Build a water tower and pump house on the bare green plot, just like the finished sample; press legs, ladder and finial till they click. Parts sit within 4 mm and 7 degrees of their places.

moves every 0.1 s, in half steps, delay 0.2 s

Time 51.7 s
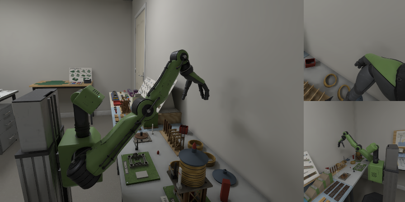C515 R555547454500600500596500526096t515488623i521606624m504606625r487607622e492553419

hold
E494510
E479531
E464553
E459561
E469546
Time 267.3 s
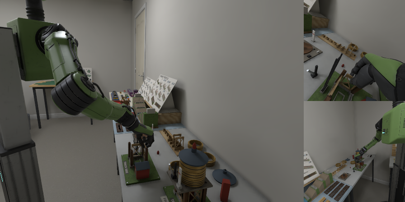C515 R494605432503600509595494530000t515539624i523554625m506554625r490538559e447526357

R500506500
hold
hold
Rt501507498i499497499m500496498
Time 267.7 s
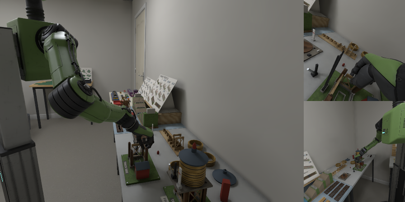C515 R494607432503600509595494530000t515539624i523554625m506554625r490538559e446527357

Rt500503499i500499499m500499499
Rt500499500i500501500m500501500
Rt500498500i500502500m500502500
Rt500497500i500503500m500503500
Rt500496500i500504500m500504500
Rt500496500i500505500m500505500r500501503
Rt500497500r500501505
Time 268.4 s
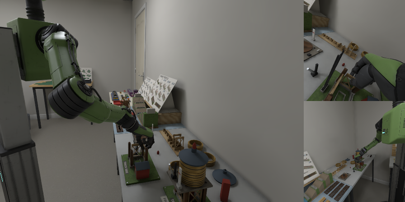C515 R494607432503600509595494530007t515535624i524558625m506557625r490538559e445527357

hold
Rr500501504
Rr500501503
hold
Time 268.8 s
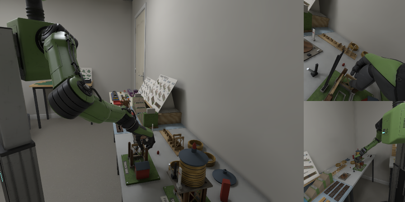C515 R494607432503600509595494530013t515533624i523561625m506561625r490539563e445527357

R499496502
R499486502
R500474500498500499500
R500466500497500498500
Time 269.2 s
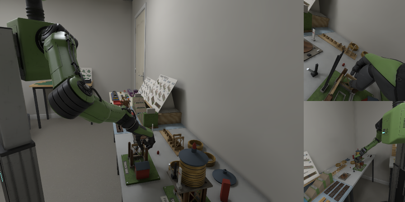C515 R494606432503600509595494530013t515533624i523562625m506561625r490540566e447526357

R502466501495500497500
R508472498495504497500
R516478493496512495500
R528486488499520495500
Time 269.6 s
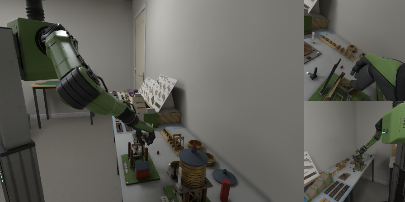C515 R495599432505600506595493530013t515533624i523562625m506561625r490540566e454518357

R539492485501526494500
R549496480504532493500
R553496476505536491500
R555498472503538490500
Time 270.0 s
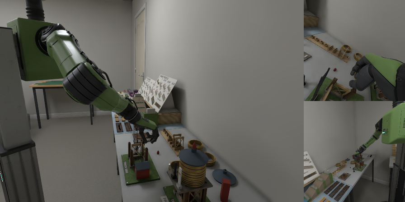C515 R501597429509599505598490515013t515533624i523562625m506561625r490540566e455519359

R555500472503538490500
R555502472503538490500
R556502470505538491500
R558502471505538491500
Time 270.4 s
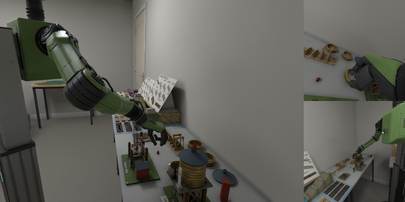C515 R513597423517598505598484487013t515533624i523562625m506561625r490540566e454525361

R559502470504538493500
R559500470504538493500
R557500469504538493500
R555500469506534494500
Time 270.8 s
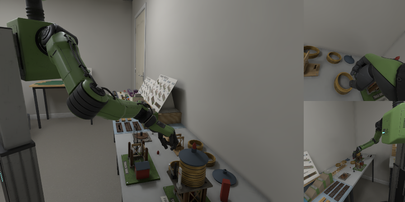C515 R525598417523597503589480460013t515533624i523562625m506561625r490540566e454533367

R551500472506530494500
R539500476505524496500
R528498484502518497500
hold
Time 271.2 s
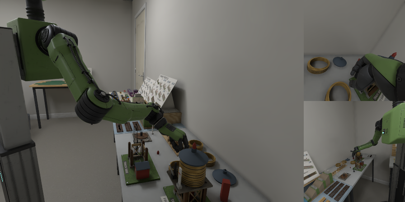C515 R537599411527596500576479439013t515533624i523562625m506561625r490540566e456538374

R504498498
R499498497500500500500
hold
B500500501
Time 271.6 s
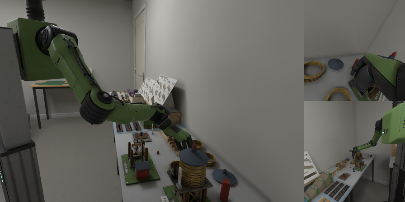C515 R539599410528596499572478434013t515533624i523562625m506561625r490540566e457539375

B500500509
B500500524
R500498504 B500500543
B500500557
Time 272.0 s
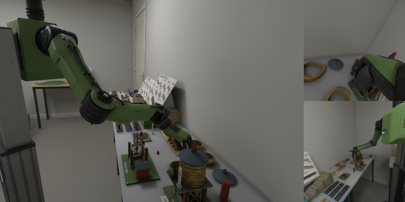C515 R540599412528596500573478435013t515533624i523562625m506561625r490540566e458538378

R501498506 B500500565
R500500503 B500500568
R499500502 B500500566
B500500558
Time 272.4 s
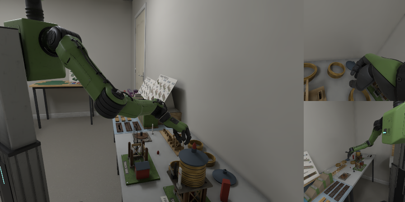C515 R541599443528596505583478449013t515533624i523562625m506561625r490540566e467539396

B500500546
R500500497 B500500530
B500500513
R501500494
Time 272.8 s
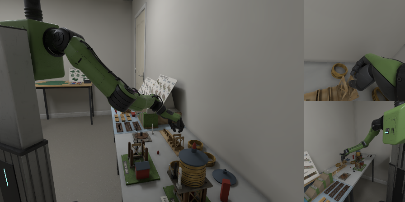C515 R537599472527596509590478463013t515533624i523562625m506561625r490540566e472539411

hold
hold
hold
hold
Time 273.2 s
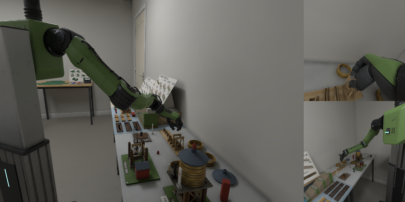C515 R537599472527596509591478463013t515533624i523562625m506561625r490540566e472539411

R500500500501508502500t500499500m500501500
R500500497504516502500
R499502496504524502500
R500502497505532503500
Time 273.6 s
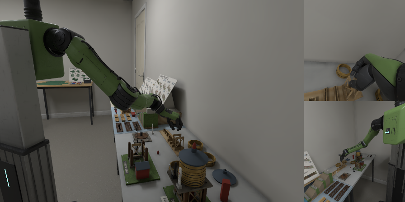C515 R537599472527596509588479458015t515532624i523562625m506562625r490540566e471540413

R500502497505536503500
R503502497505536503500
R503504497505538503500
R503504497504538505500
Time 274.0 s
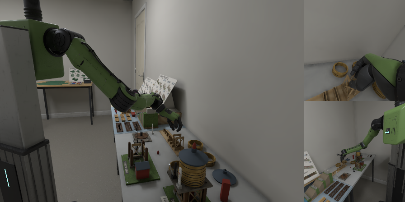C515 R538600471526596506576483437015t515532624i523562625m506562625r490540566e470544420

R504504499504538505500
R504504499504538505500
R504504499504536505500
R506504498504536505500
